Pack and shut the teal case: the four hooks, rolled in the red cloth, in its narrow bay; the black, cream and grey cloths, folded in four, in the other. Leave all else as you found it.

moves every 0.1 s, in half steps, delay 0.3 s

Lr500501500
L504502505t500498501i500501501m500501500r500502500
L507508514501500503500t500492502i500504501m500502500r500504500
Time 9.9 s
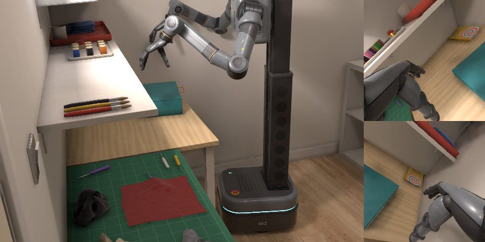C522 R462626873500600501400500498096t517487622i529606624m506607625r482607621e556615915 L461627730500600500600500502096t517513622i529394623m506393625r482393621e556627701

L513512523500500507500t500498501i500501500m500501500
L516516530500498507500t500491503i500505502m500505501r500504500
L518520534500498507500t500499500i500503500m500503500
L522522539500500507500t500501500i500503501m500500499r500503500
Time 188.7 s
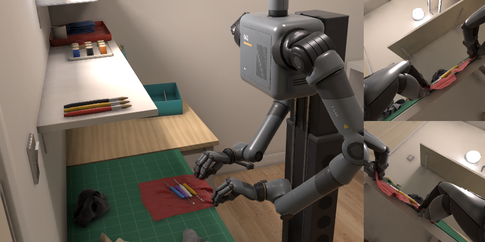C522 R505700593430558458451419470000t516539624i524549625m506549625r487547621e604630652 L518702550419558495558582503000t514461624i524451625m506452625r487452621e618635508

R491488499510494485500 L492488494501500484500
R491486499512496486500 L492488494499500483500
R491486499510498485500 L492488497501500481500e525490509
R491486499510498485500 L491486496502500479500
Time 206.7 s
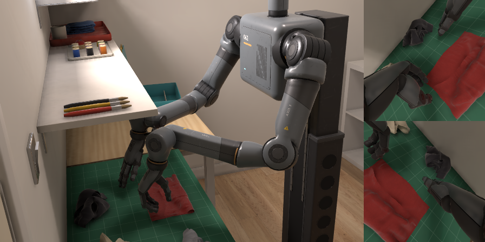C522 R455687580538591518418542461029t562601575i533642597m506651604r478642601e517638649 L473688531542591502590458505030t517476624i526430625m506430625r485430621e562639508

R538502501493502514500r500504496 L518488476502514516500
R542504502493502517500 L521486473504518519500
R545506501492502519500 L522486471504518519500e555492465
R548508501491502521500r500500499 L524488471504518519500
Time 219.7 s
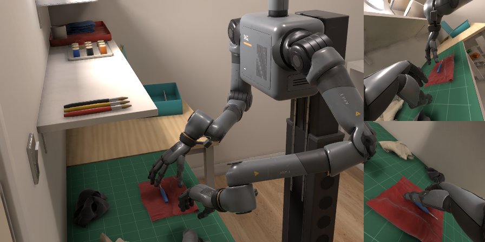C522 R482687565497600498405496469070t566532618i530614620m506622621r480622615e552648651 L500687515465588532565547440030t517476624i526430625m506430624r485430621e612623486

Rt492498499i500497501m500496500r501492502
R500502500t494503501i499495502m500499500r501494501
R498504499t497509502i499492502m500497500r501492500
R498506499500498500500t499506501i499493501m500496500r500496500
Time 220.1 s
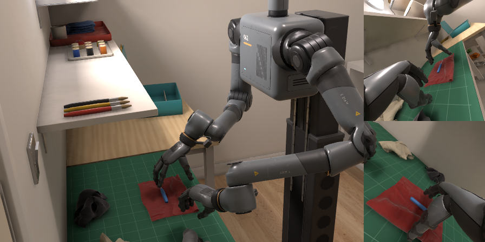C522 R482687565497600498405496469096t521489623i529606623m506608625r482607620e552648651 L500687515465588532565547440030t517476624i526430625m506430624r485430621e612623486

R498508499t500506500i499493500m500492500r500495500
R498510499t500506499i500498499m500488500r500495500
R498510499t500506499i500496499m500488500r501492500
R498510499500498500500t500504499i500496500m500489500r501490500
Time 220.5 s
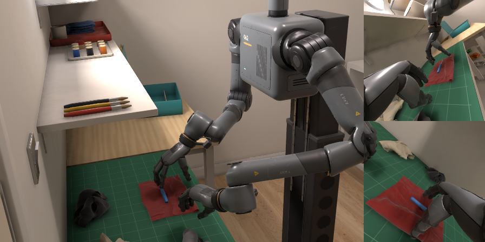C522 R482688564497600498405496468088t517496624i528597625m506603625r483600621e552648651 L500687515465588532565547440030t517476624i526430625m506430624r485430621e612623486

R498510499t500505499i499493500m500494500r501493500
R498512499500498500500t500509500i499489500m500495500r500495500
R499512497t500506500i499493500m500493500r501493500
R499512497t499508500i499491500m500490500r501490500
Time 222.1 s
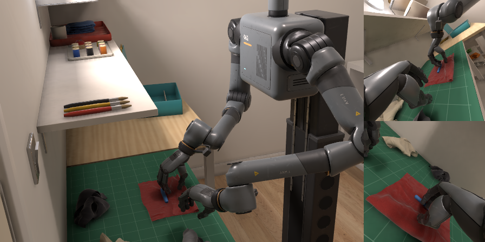C522 R481694563497600498406496466022t517529623i525568624m506568624r486567621e551648651 L500687515465588532565547440030t517476624i526430625m506430624r485430621e612623486

R492500497t500493500i500505500m500505500r500505500
R492498497501500498500t500495500i500503500m500502500r500502500
R491498499t500493500i501506500m500505500r500505500e481498499
R489498498501502498500t500497500i500502500m500502500r500502500e476498503
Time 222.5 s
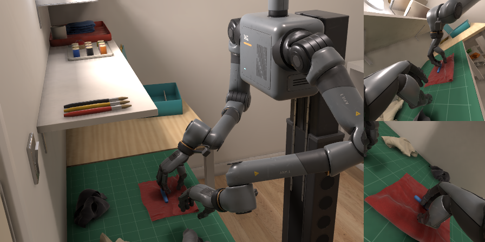C522 R480694563497600498406497466024t517527623i525567624m506568625r485569621e551648651 L500687515465588532565547440030t517476624i526430625m506430624r485430621e612623486

R489500498t500494500i501506500m500506500r499506500
R489498498499502497500t500498500i500502500m500502500r500502500
R491498499501502496500t500494500i501506500m500506500r499506500
R491498499t500498500i500502500m500502500r500502500
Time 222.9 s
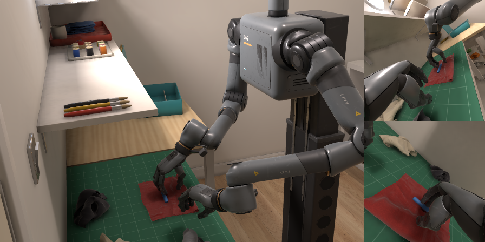C522 R478694562498600499406498467035t517521623i526573625m506573625r485573621e547648650 L500687515465588532565547440030t517476624i526430625m506430624r485430621e612623486

R491500499501500498500t500493500i501506500m500506500r499506500e485498497
R491500499502502497500t500498500i500502500m500502500r500501500e478496500
R494500498t500493500i501506500m500506500r499506500e484498499
R497500498501502498500
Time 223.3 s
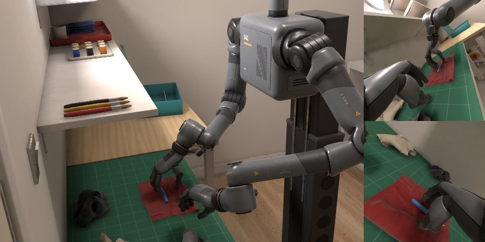C522 R476694562500600499405500467045t517516623i526578625m506578625r485578621e545648649 L500687515465588532565547440030t517476624i526430625m506430624r485430621e612623486

R498502499501500496500
R500502500501500496500
R500506500501500496500
R498510499501500496500
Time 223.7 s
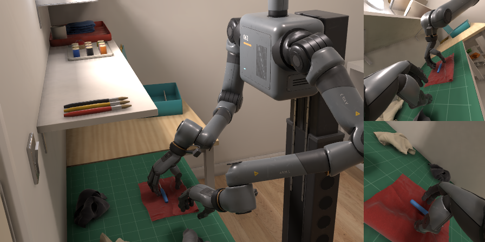C522 R475694562503600501405503469057t517510623i527584625m506584625r484584621e542647648 L500687515465588532565547440030t517476624i526430625m506430624r485430621e612623486

R497510501503500495500e487498498
R499510502503500495500e482496502
R499510502e489496502
R500508500499500497500e496498499
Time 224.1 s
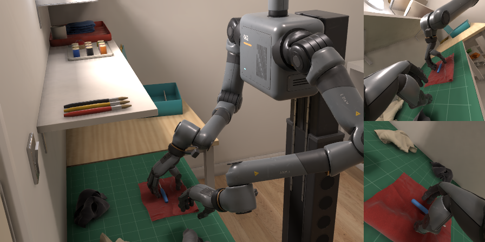C522 R475696562506600501405506469059t517509623i527584625m506584625r484585621e542647647 L500687515465588532565547440030t517476624i526430625m506430624r485430621e612623486

Rt500501500
hold
hold
hold
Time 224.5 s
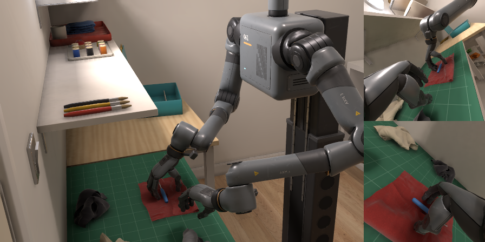C522 R475697562509600502406509469060t516508623i527584625m506584625r484585621e539646647 L500687515465588532565547440030t517476624i526430625m506430624r485430621e612623487

Rt501502501
hold
R502502501
R503502502
R508504503
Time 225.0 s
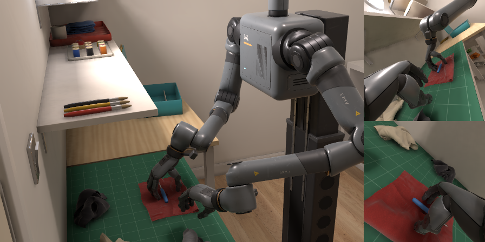C522 R475697562509600502406510469059t516509624i527584625m506584625r484585621e539646647 L500687515465588532565547440030t517476624i526430625m506430624r485430621e612623487

R512504503t501501500
R517504504
R517504504
R516504506
R514502504
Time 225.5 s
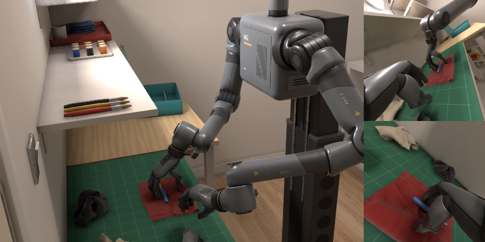C522 R476697562509600502406510469058t517510624i527584625m506584625r484585621e540647648 L500687515465588532565547440030t517476624i526430625m506430624r485430621e612623487

R514504504
R511504505t500497499
R508506506
hold
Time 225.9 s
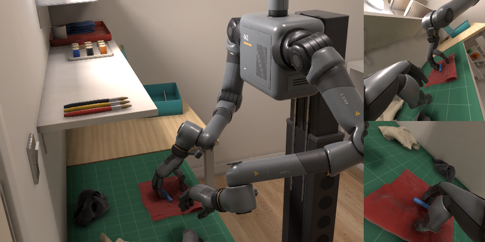C522 R479697563509600502406509469056t517512624i527584625m506584625r484585621e542647649 L500687515465588532565547440030t517476624i526430625m506430624r485430621e612623487

hold
hold
Rt500500501
hold
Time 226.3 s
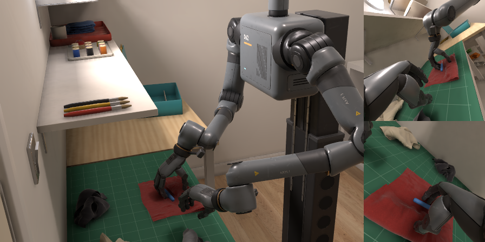C522 R481697563509600502406510469059t517509623i527584625m506584625r484585621e543647650 L500687515465588532565547440030t517476624i526430625m506430624r485430621e612623487

R503504502
R506504502t500501500r500499500
R509504504t500502500
R511504505
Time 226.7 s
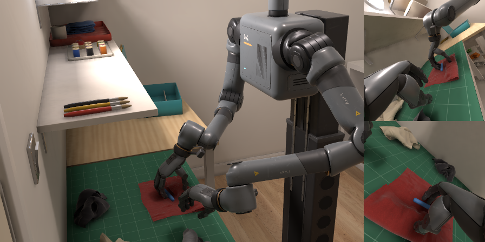C522 R481697563509600502406510469060t517508623i527584625m506584625r484585621e543647650 L500687515465588532565547440030t517476624i526430625m506430624r485430621e612623487

R512504503501498503500t500502500
R514504504
R514504504500498500500i500499500m500499500
R514504504t501501500
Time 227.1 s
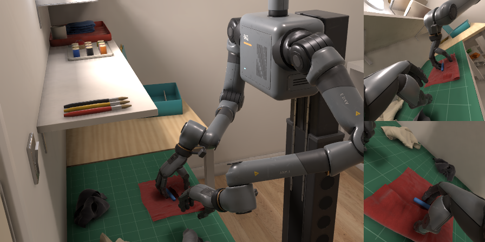C522 R482697564509600502406510469059t517508624i527584625m506584625r484584621e544647651 L500687515465588532565547440030t517476624i526430625m506430624r485430621e612623487

R516504506
R516504506499498502500
R516506506
R514506504t501501501
